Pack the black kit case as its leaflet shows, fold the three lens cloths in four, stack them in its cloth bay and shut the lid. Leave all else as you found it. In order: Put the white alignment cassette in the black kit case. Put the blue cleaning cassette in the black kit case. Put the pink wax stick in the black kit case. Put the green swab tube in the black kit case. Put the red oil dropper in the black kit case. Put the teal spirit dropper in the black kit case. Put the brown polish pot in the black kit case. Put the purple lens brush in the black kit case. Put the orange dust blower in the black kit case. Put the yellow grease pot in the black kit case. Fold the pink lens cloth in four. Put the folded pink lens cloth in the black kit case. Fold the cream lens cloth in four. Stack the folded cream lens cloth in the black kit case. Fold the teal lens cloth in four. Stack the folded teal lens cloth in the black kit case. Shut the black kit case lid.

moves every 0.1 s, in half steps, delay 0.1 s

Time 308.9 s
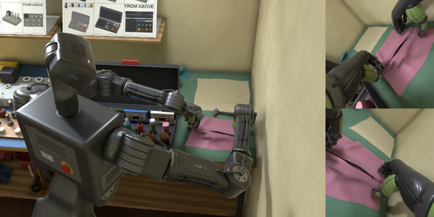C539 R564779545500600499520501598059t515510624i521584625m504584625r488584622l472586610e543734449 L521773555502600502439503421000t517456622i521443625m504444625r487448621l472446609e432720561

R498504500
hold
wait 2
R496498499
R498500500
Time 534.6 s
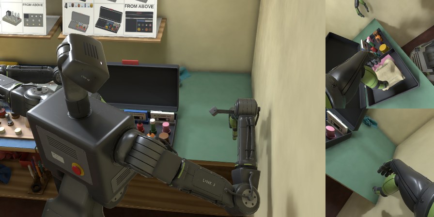C539 R556755524500600500503500600047t514516625i521578626m504578626r487579622l472581610e548740434 L418759558500600500401500513066t515494624i521412625m504413625r487412622l473412609e324698546

L488448502t500490500i500504500m500502500
L489460502t500497500i500502500m500501500r500502500l500501500
L491474503t500493500i500505500m500503500
L496484501t500504500i501500500m500501500
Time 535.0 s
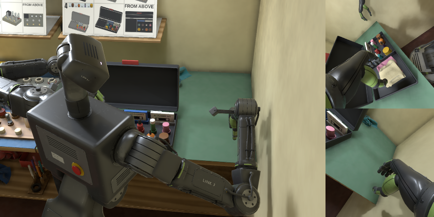C539 R556755524500600500503500600047t514516625i521578626m504578626r487579622l472581610e548740434 L416749558500600500401500513057t515487625i521416625m504414625r487414622l472413609e321696542

L498492500
Li500498500
hold
hold
R499498508500498498500
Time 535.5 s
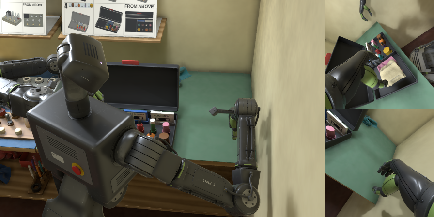C539 R556755524500600500503500600047t514516625i521578626m504578626r487579622l472581610e548740434 L415748559500600500401500513060t515491625i521416625m504416625r487415622l473413609e321696541

R499496520501496494500t501499500
R498492540502492490500
R495490558502488486500
R494490574501486480500
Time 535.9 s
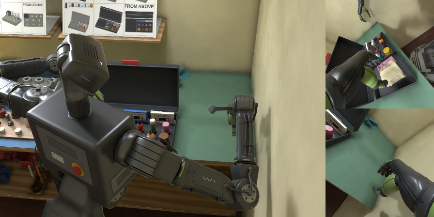C539 R556754530506600500499500600048t515515625i521578626m504578626r487579622l472581610e549740439 L415748558500600500401500513060t515491625i521416625m504416625r487415622l473413609e321696541

R493488582501484478500t500499500i500501500m500501500r500501500l500501500
R494486586504482476500
R495488584506482477500r500501500
R496490578505482479500
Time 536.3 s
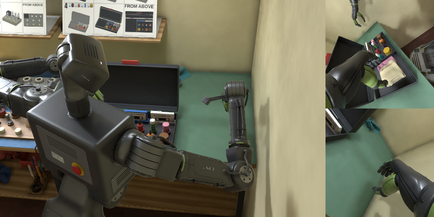C539 R556752549521598503486500599049t515515625i521579626m504579626r487579622l472581610e548738455 L415748559500600500401500513060t515491625i521416625m504416625r487415622l473413609e321696541

R497492572505480479500t500499500i500501500m500501500r500501500l500501500
R500494565507478479500
R503496557509478479500t500499500i500502500m500501500r500501500l500501500
R506498552511476482500t500499500r500501500
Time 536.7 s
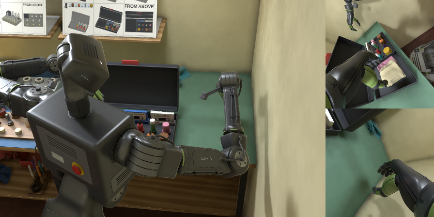C539 R556750565535593511471499596051t515514625i521579626m504580626r487580622l472582610e546736468 L415748559500600499401500513060t515491625i521416625m504416625r487415622l473413609e321696541

R506498550511476482500t500499500m500501500r500501500l500501500
R504498549511476482500t500499500r500501500
R504500549511476480500t500498500i500501500m500502500r500501500l500501500
R506500550511476480500r500501500
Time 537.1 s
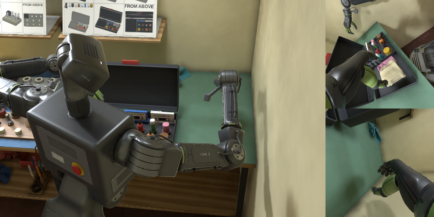C539 R557750577545586525454498589053t515513625i521581626m504581626r487581622l472583610e544734474 L415748559500600500401500513060t515491625i521416625m504416625r487415622l473413609e321696541

R508500550511478482500r500501500l500501500
R505498545509478483500
R504498537508482485500
R504498525506486489500
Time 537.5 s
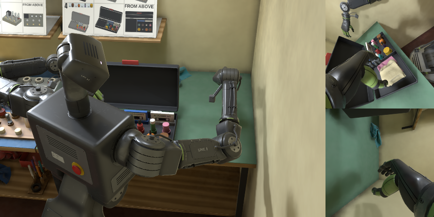C539 R559750588550577539440499580055t515512625i521581626m504582626r487582622l472585610e541732480 L415748559500600499401500513060t515491625i521416625m504416625r487415622l473413609e321696541

R504498513503492494500
R501498504502496498500
hold
hold
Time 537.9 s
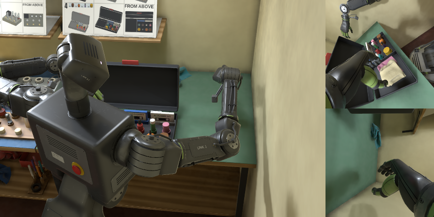C539 R559750592551574543435500576055t515512625i521581626m504582626r487582622l472585610e540731483 L415748559500600499401500513060t515491625i521416625m504416625r487415622l473413609e321696541

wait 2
R503498496
R503500494
R503498494
hold
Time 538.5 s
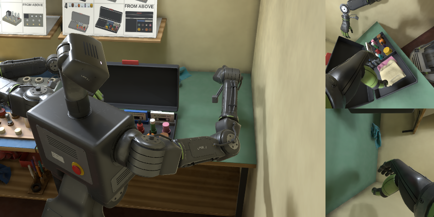C539 R560751591551574543435500576055t515512625i521581626m504582626r487582622l472585610e540731482 L415748559500600499401500513060t515491625i521416625m504416625r487415622l473413609e321696541

hold
R500498498
B501499503
B504494512
B509487527
B514480542
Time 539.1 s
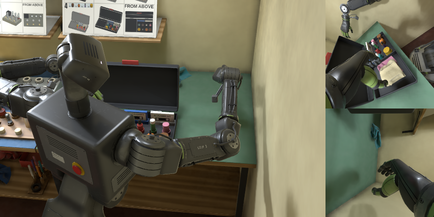C539 R559750593551574544434500575055t515512625i521581626m504582626r487582622l472585610e541731484 L414748559500600499401500512060t515491625i521416625m504416625r487415622l473413609e321696540

B518475555
B521471564
B524468570
B525467572
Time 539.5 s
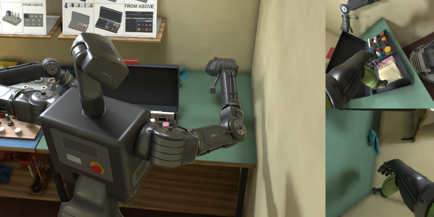C539 R551750611543574551424500564055t515512625i521581626m504582626r487582622l472585610e550731501 L413748555500600500400500497060t515491625i521416625m504416625r487415622l473413609e323696523

B525468571
B523470567
B520474559
B516478548
